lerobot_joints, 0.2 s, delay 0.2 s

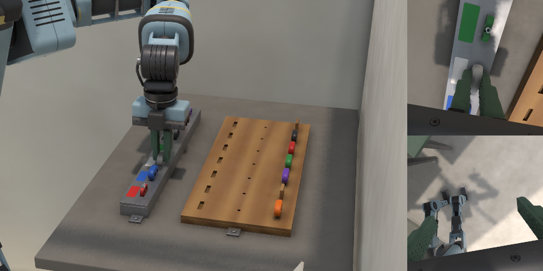R joints 28 127 27 123 -45 89 -138, 330 -320 332, 0 0 -100, 0 -100 0, 110. L joints -39 98 54 131 -96 79 -7, 355 370 51, 0 0 -100, 83 55 0, 12. Torso joints 400. Base. Camera 1327 -463 720, -64 63 -44, 70 72 1
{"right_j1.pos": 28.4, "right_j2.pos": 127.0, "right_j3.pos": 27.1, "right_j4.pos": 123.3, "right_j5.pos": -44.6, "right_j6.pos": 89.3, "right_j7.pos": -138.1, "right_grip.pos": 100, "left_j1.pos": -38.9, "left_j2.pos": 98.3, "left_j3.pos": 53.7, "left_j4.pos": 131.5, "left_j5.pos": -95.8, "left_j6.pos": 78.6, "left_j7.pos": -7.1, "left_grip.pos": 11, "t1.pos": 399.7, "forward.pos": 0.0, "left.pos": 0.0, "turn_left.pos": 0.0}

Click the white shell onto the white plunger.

{"right_j1.pos": 27.9, "right_j2.pos": 127.5, "right_j3.pos": 27.4, "right_j4.pos": 123.0, "right_j5.pos": -44.4, "right_j6.pos": 89.1, "right_j7.pos": -138.2, "right_grip.pos": 100, "left_j1.pos": -40.4, "left_j2.pos": 99.0, "left_j3.pos": 52.1, "left_j4.pos": 130.5, "left_j5.pos": -97.7, "left_j6.pos": 76.1, "left_j7.pos": -7.1, "left_grip.pos": 0, "t1.pos": 399.1, "forward.pos": 0.0, "left.pos": 0.0, "turn_left.pos": 0.0}
